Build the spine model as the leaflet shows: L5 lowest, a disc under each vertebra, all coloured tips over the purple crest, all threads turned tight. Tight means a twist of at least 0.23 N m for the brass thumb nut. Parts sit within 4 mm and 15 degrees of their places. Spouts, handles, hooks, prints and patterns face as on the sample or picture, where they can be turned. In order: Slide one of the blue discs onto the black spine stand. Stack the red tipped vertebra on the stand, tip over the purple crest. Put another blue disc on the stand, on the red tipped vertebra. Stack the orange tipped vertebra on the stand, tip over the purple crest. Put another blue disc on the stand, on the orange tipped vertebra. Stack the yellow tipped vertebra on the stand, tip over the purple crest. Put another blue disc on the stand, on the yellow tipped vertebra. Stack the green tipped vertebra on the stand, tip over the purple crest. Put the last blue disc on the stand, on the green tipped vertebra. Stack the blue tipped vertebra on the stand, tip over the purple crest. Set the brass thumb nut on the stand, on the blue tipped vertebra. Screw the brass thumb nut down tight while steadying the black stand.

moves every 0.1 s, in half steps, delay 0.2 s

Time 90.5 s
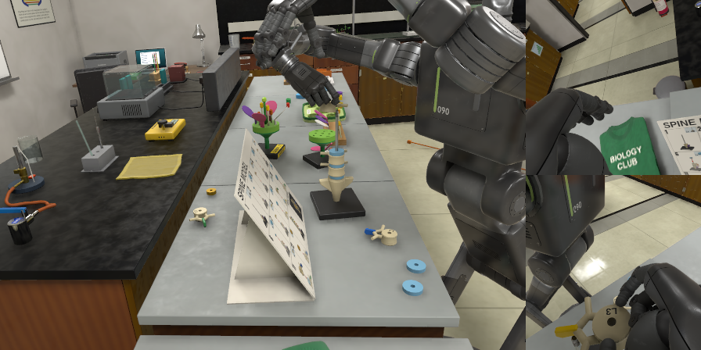C524 R543573537550582530548503412024t516520607i517573608m507545563r489543557l478542551e544542608 L511527446500600500590500543096t515512623i521394624m504394625r487393622l472396602e579524410

R526500525509500492500
R515504513
R507508504
R501512499
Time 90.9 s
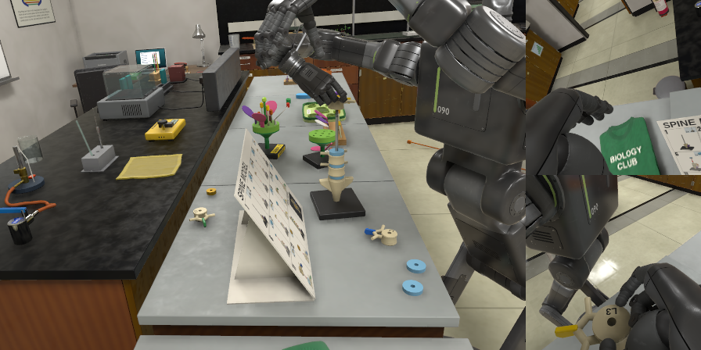C524 R548574543554577534548505412024t516520607i517573608m507545563r489543557l478542551e548545611 L511527446500600500590500543096t515512623i521394624m504394625r487393622l472396602e579524410

R503514497
R503512497
R504508499
R503504500
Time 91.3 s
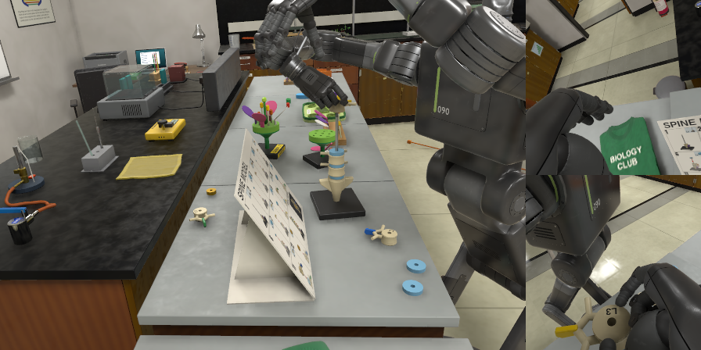C524 R548577543554577534548505412024t516520607i517573608m507545563r489543557l478542551e548545611 L511527446500600500590500543096t515512623i521394624m504394625r487393622l472396602e579524410

hold
hold
hold
hold
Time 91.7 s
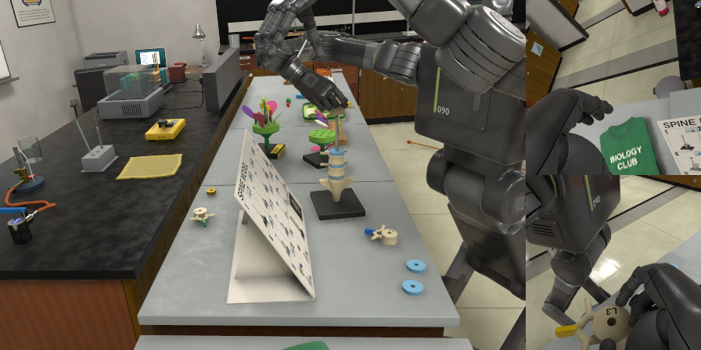C524 R548578543554577534548505412024t516520607i517573608m507545563r489543557l478542551e548546611 L511527446500600500590500543096t515512623i521394624m504394625r487393622l472396602e579524410

hold
R502496496
hold
hold
R504498499
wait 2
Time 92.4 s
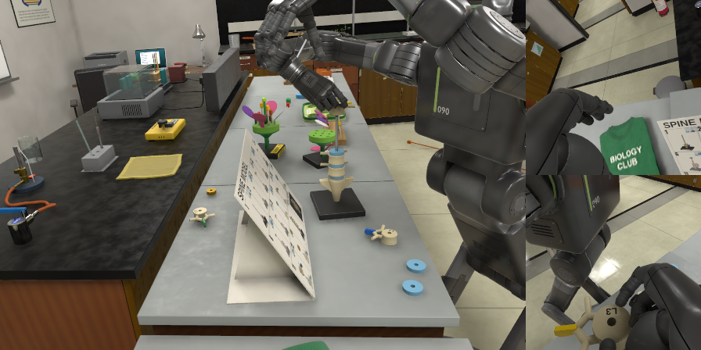C524 R547578543554577534548505412024t516520607i517573608m507545563r489543557l478542551e548545611 L511527446500600500590500543096t515512623i521394624m504394625r487393622l472396602e579524410

R503502497
R503508497
R504512499
R504514499
